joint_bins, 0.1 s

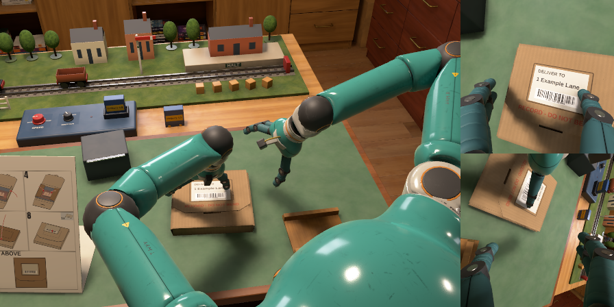R joints 118 89 -93 137 64 -65 90, 491 -223 149, 57 4 -82, 82 -11 56, 126, tips 0 -73 146, 12 72 146, -12 72 147. L joints 109 24 -80 80 -116 77 -34, 581 -85 58, 42 -5 -90, -43 -89 -15, 126, tips 0 75 146, 12 -74 147, -12 -74 147. Torso joints 413. Base. Camera -163 404 920, 60 -48 -65, -62 -78 0

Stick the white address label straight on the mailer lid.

128 128 128 128 128 128 128 255 128 128 128 128 128 128 128 128 128 127 127 127 127 127 127 128 255 128 128 128 128 128 128 128 128 128 128 128 128 128
